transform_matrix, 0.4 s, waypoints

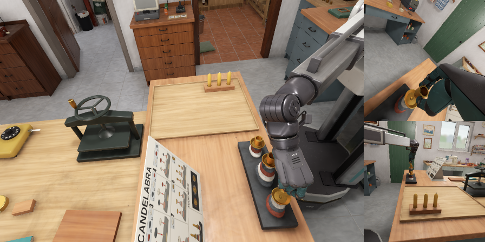R 441 629 986, 0 -1 -100, -41 91 -1, 20, tips 15 28 121, 24 63 123, 6 64 123, -8 28 64, -17 31 56. Base. Camera 649 913 1532, 17 -67 -72, -98 -15 -9
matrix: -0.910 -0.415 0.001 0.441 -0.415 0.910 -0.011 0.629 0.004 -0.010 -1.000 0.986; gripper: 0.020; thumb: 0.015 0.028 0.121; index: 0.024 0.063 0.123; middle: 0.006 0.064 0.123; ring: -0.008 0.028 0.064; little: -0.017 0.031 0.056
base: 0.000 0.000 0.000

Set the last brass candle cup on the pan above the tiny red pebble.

matrix: -0.681 -0.733 0.000 0.441 -0.733 0.681 0.000 0.632 0.000 0.000 -1.000 0.956; gripper: 0.006; thumb: 0.017 0.047 0.115; index: 0.022 0.053 0.120; middle: 0.006 0.053 0.119; ring: -0.008 0.028 0.063; little: -0.016 0.031 0.057
